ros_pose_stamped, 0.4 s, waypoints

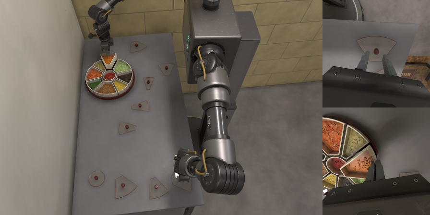R 571 -290 100, 0 0 -100, 7 -100 0, 3. L 153 484 64, 0 0 -100, 9 100 0, 37. Base. Camera 258 871 1257, -1 -54 -84, -100 2 0
right_pose: {position: {x: 0.5708, y: -0.2895, z: 0.1003}, orientation: {x: 0.999, y: 0.033, z: -0.001, w: 0.000}}
right_gripper: {position: 0.0030}
left_pose: {position: {x: 0.1525, y: 0.4843, z: 0.0642}, orientation: {x: 0.045, y: 0.999, z: 0.001, w: 0.001}}
left_gripper: {position: 0.0375}
base: {forward: 0.0000, left: 0.0000, turn_left: 0.000}

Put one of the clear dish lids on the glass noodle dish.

right_pose: {position: {x: 0.5710, y: -0.2877, z: 0.0641}, orientation: {x: 1.000, y: 0.029, z: 0.003, w: 0.001}}
right_gripper: {position: 0.0000}
left_pose: {position: {x: 0.1552, y: 0.4853, z: 0.0299}, orientation: {x: 0.045, y: 0.999, z: 0.001, w: 0.001}}
